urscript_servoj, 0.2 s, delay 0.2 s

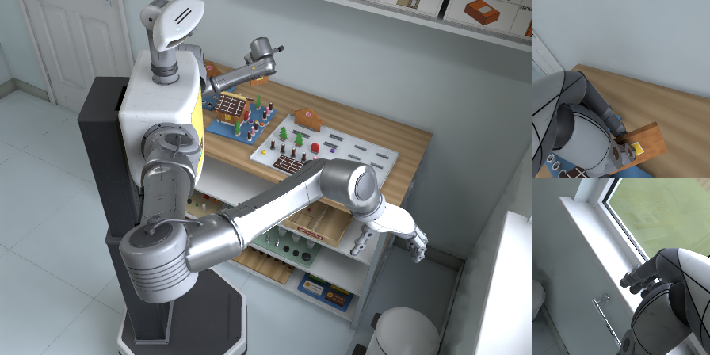R joints 78 108 -66 127 86 -61 46, 543 -443 496, 0 0 -100, 100 0 0, 104, tips 9 -10 133, 25 112 135, 7 113 135, -11 113 131. L joints -11 40 25 108 0 -106 98, 314 748 183, 17 15 -98, 46 -88 -5, 0, tips 17 -40 134, 18 -58 136, 7 -49 68, -11 -47 60. Torso joints 841. Base. Camera 251 -1039 1265, 5 72 -69, 100 -3 4
servoj([1.3659, 1.8786, -1.1484, 2.2248, 1.4983, -1.0675, 0.7964]) # right
rq_move(0) # right
set_thumb([0.009, -0.010, 0.133]) # right
set_index([0.025, 0.112, 0.135]) # right
set_middle([0.007, 0.113, 0.135]) # right
set_ring([-0.011, 0.113, 0.131]) # right
servoj([-0.1971, 0.6965, 0.4363, 1.8823, 0.0029, -1.8449, 1.7122]) # left
rq_move(255) # left
set_thumb([0.017, -0.040, 0.134]) # left
set_index([0.018, -0.058, 0.136]) # left
set_middle([0.007, -0.049, 0.068]) # left
set_ring([-0.011, -0.047, 0.060]) # left
set_torso([0.841])
set_base([0.000, 0.000, 0.0000])

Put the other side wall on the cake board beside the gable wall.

servoj([1.3642, 1.8779, -1.1498, 2.2255, 1.4952, -1.0658, 0.7979]) # right
servoj([-0.2582, 0.7034, 0.5811, 1.7728, -0.0027, -1.8627, 1.7777]) # left
set_thumb([0.018, -0.051, 0.131]) # left
set_index([0.020, -0.047, 0.131]) # left
set_torso([0.843])
set_base([0.000, 0.000, -0.0004])
